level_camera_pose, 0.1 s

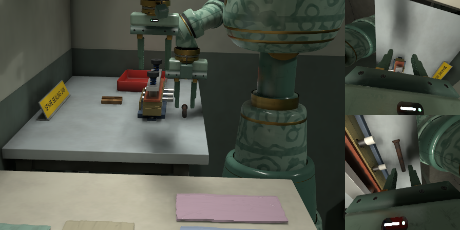R 43 364 1411, -1 100 1, 100 1 -2, 30. L -37 231 1257, 0 100 0, -100 0 3, 50. Base. Camera 1202, 1 27 96, 100 -3 0
R511591603499600501600501498030 L491558564500600500400500503050 B500500500

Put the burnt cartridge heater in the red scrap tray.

R511595603499600501600501497030
